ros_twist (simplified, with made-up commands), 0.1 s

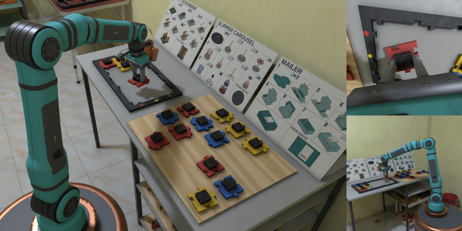R 632 245 89, 0 -1 -100, -14 99 -1, 41. Camera -84 -807 893, 51 58 -63, 76 -66 2

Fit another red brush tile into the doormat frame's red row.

twist: {linear: {x: 0.003, y: 0.280, z: -0.004}, angular: {x: 0.00, y: -0.02, z: -0.54}}
gripper: {position: 0.031}
